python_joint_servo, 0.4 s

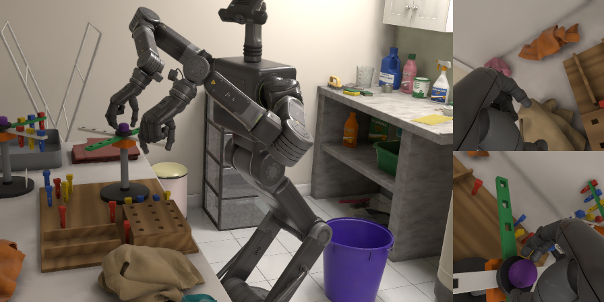R joints 134 37 -125 127 74 -62 92, 421 -125 1068, 0 0 -100, 100 1 0, 43, tips 15 18 124, 24 76 125, 7 76 125, -10 41 65, -21 40 58. L joints 71 56 -40 107 63 -96 36, 497 312 1123, -1 0 -100, -100 0 1, 29, tips 15 -16 124, 16 -77 126, 7 -44 74, -10 -40 66, -21 -39 60. Torso joints 319. Base. Camera 1043 1523 1542, -51 -81 -30, -85 52 4
right.servo_j([2.338, 0.650, -2.176, 2.219, 1.289, -1.087, 1.605])
right.gripper.move(0.043)
right.move_thumb(0.015, 0.018, 0.124)
right.move_index(0.024, 0.076, 0.125)
right.move_middle(0.007, 0.076, 0.125)
right.move_ring(-0.010, 0.041, 0.065)
right.move_little(-0.021, 0.040, 0.058)
left.servo_j([1.247, 0.982, -0.701, 1.865, 1.098, -1.680, 0.625])
left.gripper.move(0.029)
left.move_thumb(0.015, -0.016, 0.124)
left.move_index(0.016, -0.077, 0.126)
left.move_middle(0.007, -0.044, 0.074)
left.move_ring(-0.010, -0.040, 0.066)
left.move_little(-0.021, -0.039, 0.060)
torso.move(0.319)
base.move(0.000, 0.000, 0.000)

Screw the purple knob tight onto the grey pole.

right.servo_j([2.278, 0.859, -2.166, 2.130, 1.575, -0.736, 0.577])
right.gripper.move(0.044)
right.move_index(0.023, 0.076, 0.125)
right.move_little(-0.021, 0.039, 0.059)
left.servo_j([1.250, 0.981, -0.701, 1.864, 1.099, -1.683, 0.625])
left.move_little(-0.021, -0.039, 0.059)
torso.move(0.318)
